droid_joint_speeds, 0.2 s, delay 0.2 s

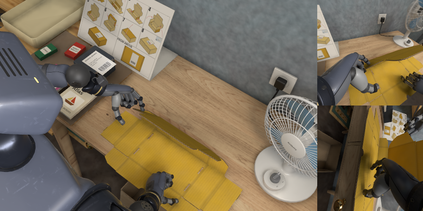R joints 7 41 -71 120 -34 -60 20, 368 -117 13, 57 -36 -73, 56 83 2, 46, tips 10 6 124, 15 90 124, 6 44 75, -10 40 66, -21 39 60. L joints 25 54 -47 121 51 -46 62, 444 109 147, -14 -60 -78, -99 11 10, 47, tips 15 -4 123, 15 -89 125, 6 -44 74, -10 -40 66, -21 -39 60. Torso joints 736. Base. Camera -30 -393 1116, 46 38 -80, 64 -77 1

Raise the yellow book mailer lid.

[0.00, 0.00, 0.00, 0.00, 0.00, 0.00, 0.00, 0.49, 0.000, 0.000, 0.000, 0.000, -0.001, 0.005, 0.000, 0.000, 0.000, 0.000, 0.000, 0.000, 0.000, 0.000, 0.000, -0.35, -0.02, -0.08, 0.14, -0.57, -0.06, 0.16, 0.51, 0.000, 0.000, 0.000, 0.000, 0.000, 0.000, 0.000, 0.000, 0.000, 0.000, 0.000, 0.000, 0.000, 0.000, 0.000, 0.000, 0.000, 0.000, 0.00]
